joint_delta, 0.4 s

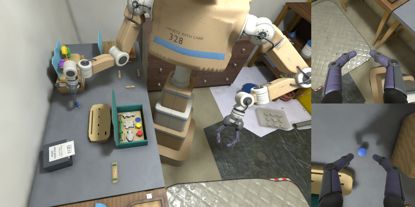R joints 17 15 29 78 22 -90 93, 360 -563 67, 10 -14 -99, -83 -55 0, 47, tips 0 -32 146, 0 32 147. L joints 10 64 -55 127 -5 -55 166, 363 311 130, 64 -6 -76, -9 -100 0, 33, tips 0 25 146, 0 -25 147. Torso joints 630. Base. Camera 840 56 926, -58 -14 -80, -32 94 7

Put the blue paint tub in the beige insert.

R520486527416486582491501t500500500i500500500 L500500500500500500500499t500500500i500500500 B500500500
